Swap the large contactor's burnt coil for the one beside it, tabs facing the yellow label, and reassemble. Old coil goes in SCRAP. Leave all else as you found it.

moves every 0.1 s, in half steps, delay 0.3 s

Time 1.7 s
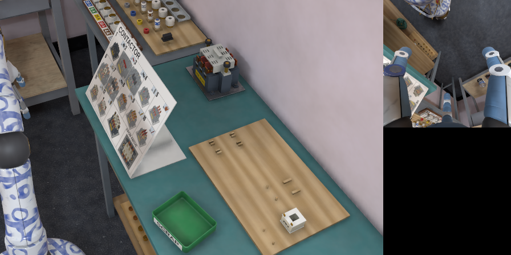C547 R376740502500600500425500566142t500418647i571541647m429541647e401713433

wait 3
Re502492496
hold
Re504482491
Re503476488
R501500498e503472488
Re503474488
Re503472488
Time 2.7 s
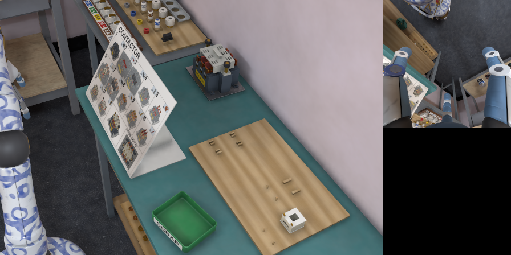C547 R376740502500600500425500566142t500418647i571541647m429541647e401709432

Re503468488
Re503466488
Re503464488
Re502462490
Re502458490
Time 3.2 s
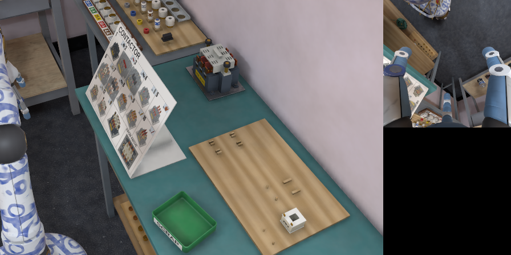C547 R376740502500600500425500566142t500418647i571541647m429541647e402701429

R500500500e502456490
Re502456490
Re503456493
Re502456494
Re502456494
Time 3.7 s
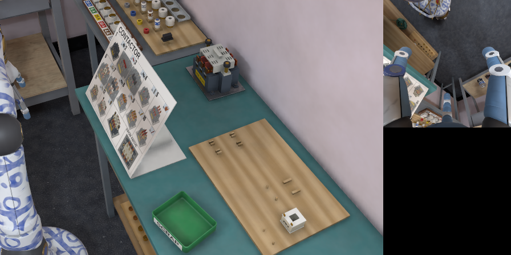C547 R376740502500600500425500566142t500418647i571541647m429541647e402690426

Re502456496
R503500499e501456498
Re501456498
Re500458500
Re499458502
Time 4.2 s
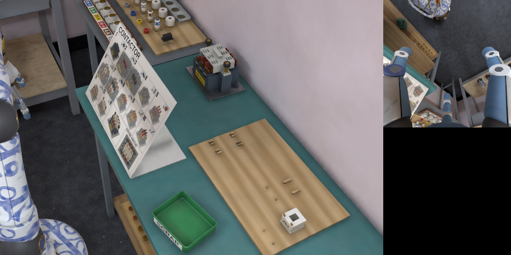C547 R376740502500600500425500566142t500418647i571541647m429541647e403679425

Re499458502
Re500458504
Re500460504
Re500460504
Re501460507
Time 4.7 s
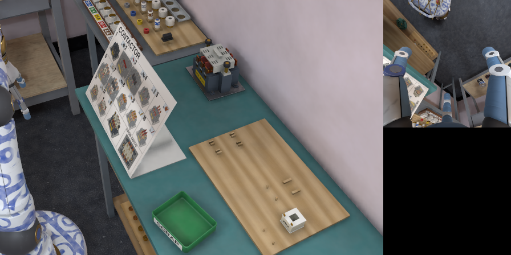C547 R376740502500600500425500566142t500418647i571541647m429541647e403668426

Re501460509
Re501460509
Re501460509
Re500462511
Re500462511
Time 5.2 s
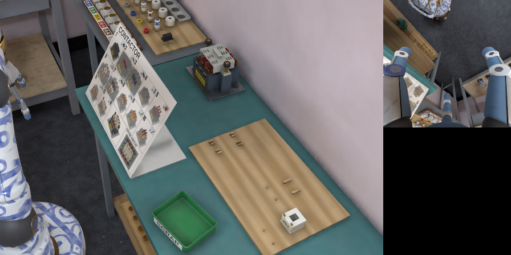C547 R376740502500600500425500566142t500418647i571541647m429541647e403657428

R501498498e499462513
Re499462513
Re499466513
Re499470513
Re500476511
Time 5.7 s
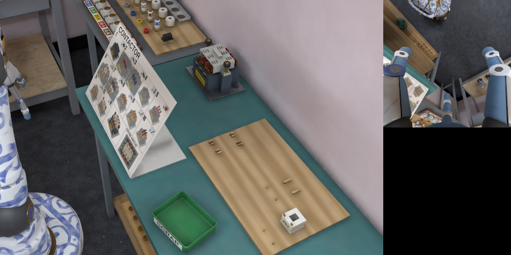C547 R376740502500600500425500566142t500418647i571541647m429541647e403647431

Re501478509
Re501482509
Re499484508
Re500486506
hold
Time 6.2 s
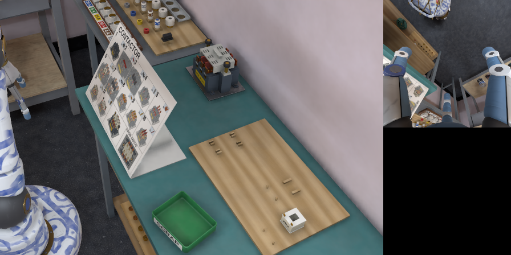C547 R376740502500600500425500566142t500418647i571541647m429541647e403640435

Re500490504
R500496500
hold
hold
hold
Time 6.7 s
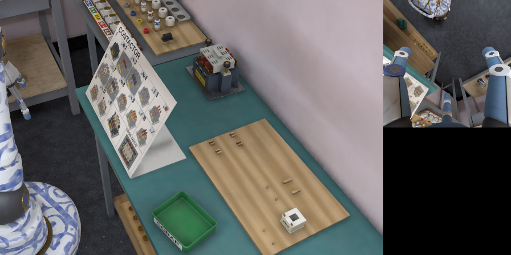C547 R376740502500600500425500566142t500418647i571541647m429541647e403638436

B501501500
R500500500 B503505497
R500500500 B507512493
B513520489
B518527485
B523534482
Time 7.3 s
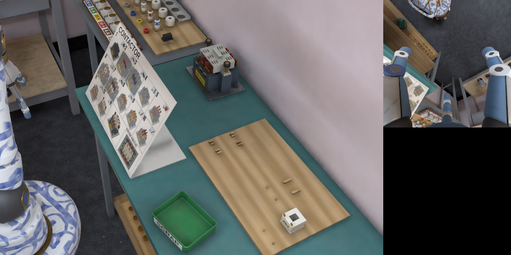C547 R376740504500600500425500566142t500418647i571541647m429541647e402638438

B526540478
B530546475
B533550472
B536554471
B538556469
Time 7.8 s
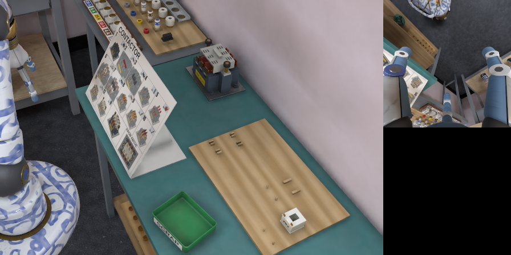C547 R379740527500600500430500572142t500418647i571541647m429541647e400638460

B540558468
B540559467
B540559467
B539558468
B537556470
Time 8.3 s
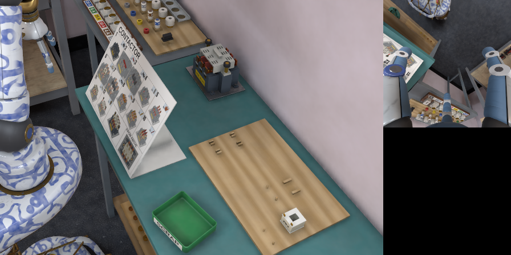C547 R387740564500600500439500579142t500418647i571541647m429541647e400638494

B534552472
B532548474
B529543476
B525537479
B520531483
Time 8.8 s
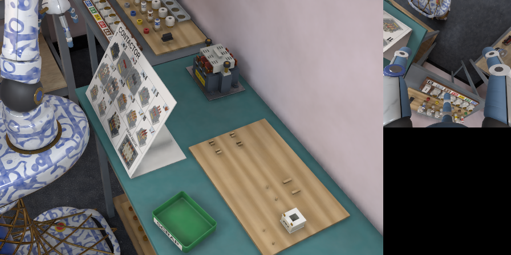C547 R398740597500600500448500585142t500418647i571541647m429541647e404638527

B515524487
B511517491
B506509495
hold
hold
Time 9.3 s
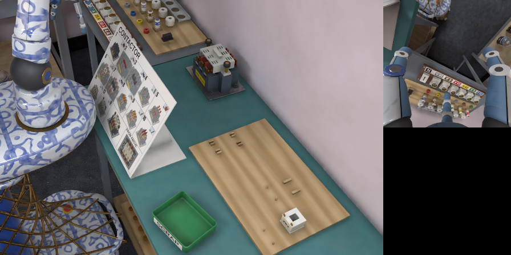C547 R406740615500600500453500588142t500418647i571541647m429541647e408638544

hold
hold
R519500501500510500500t500503500i498499500m502499500
R543498501500520500500t500508500i493496500m507496500
R575500503500534500500t500512500i490494500m510494500
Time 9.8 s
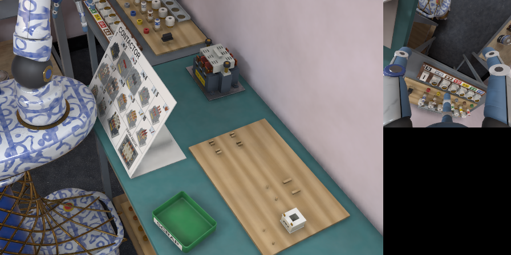C547 R407740615500600500453500588142t500418647i571541647m429541647e408638544

R602500504500548500500t500510500i491495500m509495500
R621500505500558500500t500508500i491495500m509495500
R630498505501564498500t500506500i491495500m509495500
R633500499501568498500t500505500i491495500m509495500
R634502491501572498500t500505500i491495500m509495500
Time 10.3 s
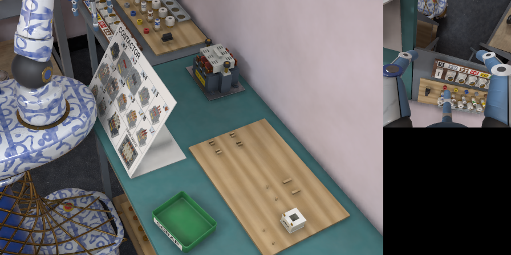C547 R428740617499600500487500599119t500432647i558534647m442534647e414640546

R632502479501576498500t500507500i491495500m509495500
R629502472501582498500t500508500i491494500m509494500
R624502458501588498500t500508500i490494500m510494500
R619504448501590498500t500508500i490494500m510494500
R614504439501594498500t500508500i489494500m511494500
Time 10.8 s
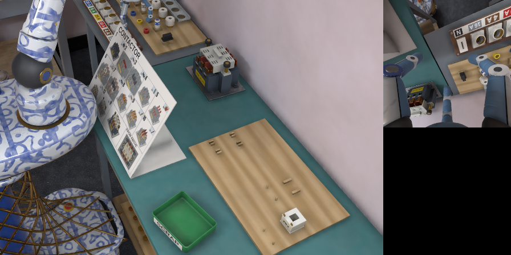C547 R463740614499600500553500585090t500443647i544526647m456526647e425645550

R612506434501596498500t500508500i489494500m511494500
R609506431499596497500t500511499i489494499m511494499
R609506431499596497500t500512499i489494499m511494499
R609506431501596498500t500512500i495497500m505497500
R609506431501598498500t500512500i496497500m504498500
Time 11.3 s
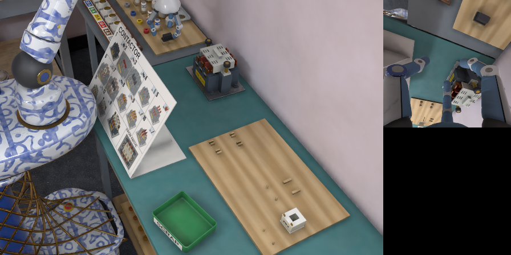C547 R494742598500600500599500513057t500456647i529517647m471517647e435651550

R609506431501598498500t500511500m502499500
R608506433501596498500t500509497i485492494m515491494
R602506437501590498500t500501500i499500500m501499500
R591504443499580497500t500504499i496498498m504497498
R567504459499560497500t500500501i506503502m494504502
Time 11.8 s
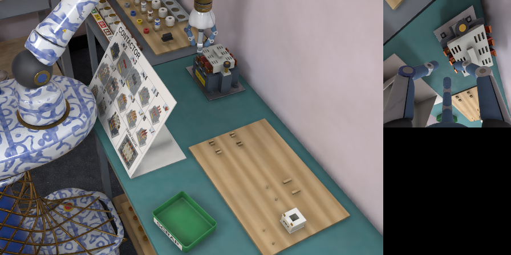C547 R524743580499600500572501430029t500475646i519511646m481511646e451663550

R544504473501540498500t500500501
R521502487501520498500i504502502
Rm498501501
R500498500
hold
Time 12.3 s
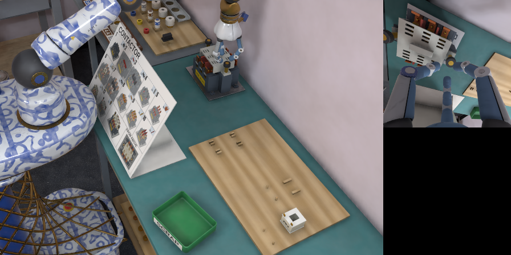C547 R540744570500600500530500405031t500475646i520512646m480512646e462675546

hold
hold
R507502503
R514508504
R510520502
R504528502
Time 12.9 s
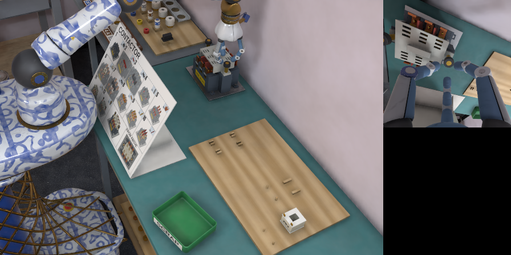C547 R540744570500600500530500405033t500475647i521512647m479512647e463676546

R500526500
R501520498
R500510500
hold
hold
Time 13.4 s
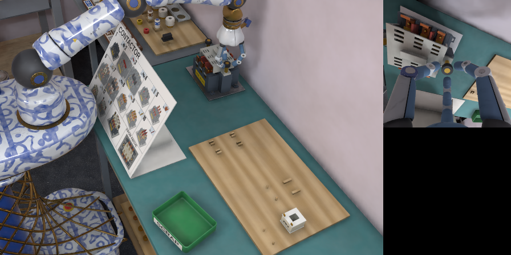C547 R542750570500600500530500405033t500475647i521512647m479512647e464679546

hold
R500498500500490500500t500505500i496497500m504497500
R500500500499476502500
R498500499499466502500t500505500i495497500m504498500
R501500498500458500500t500505500i495498500m504498500
R501498498500444500500t500505500i499500500m505498500
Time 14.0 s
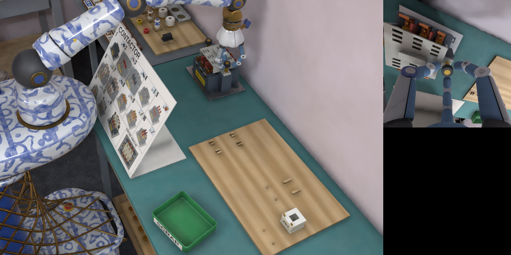C547 R542750571500600500535500406028t500478647i519511647m480511647e465680546

R500500500500426500500t500501499i498499499m501499499
R500500500500408500500t500505497i492494496m507496496
R500500500499398502500t500510495i486491493m514494493
R500500500499392502500t500513494i483489491m518492491
R500498500499390502500i484490491
